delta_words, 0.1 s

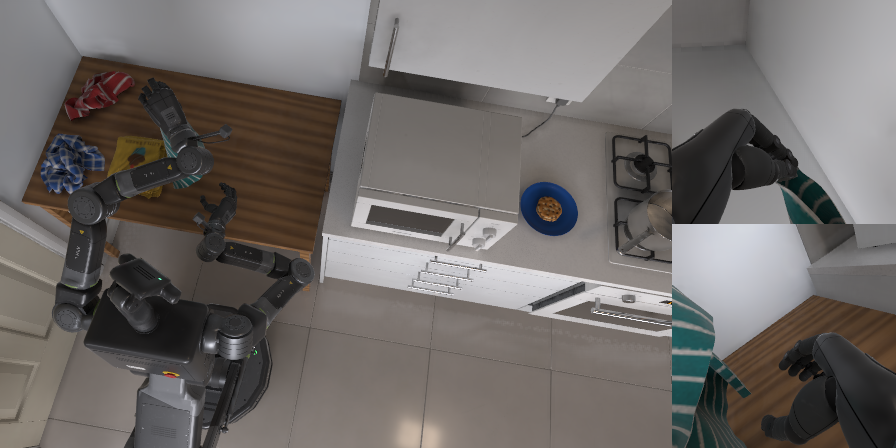R -331 1486 633, -53 42 74, 81 0 59, 57, tips 15 10 124, 21 83 125, 4 83 125, -13 83 122, -28 85 109. L -396 1055 735, -50 38 78, 20 93 -32, 0, tips 15 -43 126, 22 -49 125, 6 -54 127, -12 -47 122, -28 -48 109. Base. Camera 2441, 5 94 34, 100 -5 0

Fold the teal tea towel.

R left 3 away 5 close 6t500505500i500495500m500495500r500495500l500496500 L right 0t505457477i497522489m500513493r500499500l500499500 B500500500
